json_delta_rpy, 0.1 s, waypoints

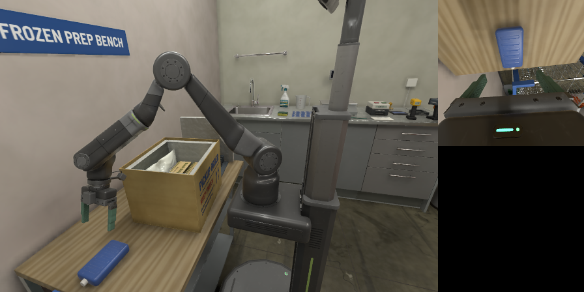R 556 347 173, 1 34 -94, -100 2 0, 110. Base. Camera -33 711 650, 32 -87 -38, -94 -33 -5

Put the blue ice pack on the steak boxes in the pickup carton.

{"arm": {"position": {"x": -0.4, "y": 2.2, "z": -14.0}, "grip": 0.96}, "base": {"forward": -0.1, "left": -0.4, "turn_left": 0.0}}
